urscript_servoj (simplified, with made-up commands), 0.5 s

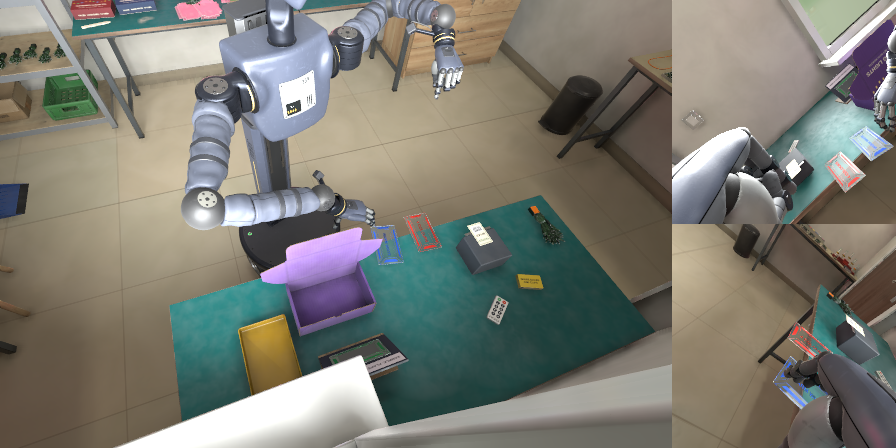R joints 85 40 -111 116 62 -32 21, 436 -28 848, 1 5 -100, 38 93 5, 96, tips 15 -12 123, 21 104 125, 4 106 125, -12 107 122, -28 104 102. L joints 88 115 -67 131 122 -51 -20, 366 354 1128, 28 -19 -94, -78 52 -34, 0, tips 21 -44 80, 18 -48 125, 6 -44 74, -10 -40 66, -22 -39 60. Torso joints 675. Base. Camera 837 -509 1784, -38 39 -84, 64 76 6
right: servoj([1.4865, 0.6931, -1.9353, 2.0211, 1.0817, -0.5513, 0.3590])
right: rq_move(0)
right: set_thumb([0.015, -0.012, 0.123])
right: set_index([0.021, 0.104, 0.125])
right: set_middle([0.004, 0.106, 0.125])
right: set_ring([-0.012, 0.107, 0.122])
right: set_little([-0.028, 0.104, 0.102])
left: servoj([1.5314, 2.0023, -1.1621, 2.2798, 2.1288, -0.8855, -0.3423])
left: rq_move(255)
left: set_thumb([0.021, -0.044, 0.080])
left: set_index([0.018, -0.048, 0.125])
left: set_middle([0.006, -0.044, 0.074])
left: set_ring([-0.010, -0.040, 0.066])
left: set_little([-0.022, -0.039, 0.060])
set_torso([0.675])
set_base([0.000, 0.000, 0.0000])

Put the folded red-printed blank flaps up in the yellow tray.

right: servoj([1.4258, 0.3679, -1.8851, 1.7011, 1.0716, -0.6376, 0.5068])
right: set_index([0.021, 0.106, 0.124])
right: set_middle([0.004, 0.107, 0.125])
left: servoj([1.5313, 2.0034, -1.1650, 2.2809, 2.1293, -0.8831, -0.3442])
left: set_thumb([0.022, -0.044, 0.081])
left: set_index([0.017, -0.048, 0.124])
left: set_ring([-0.010, -0.041, 0.067])
left: set_little([-0.023, -0.039, 0.059])
set_base([0.000, 0.000, 0.0001])
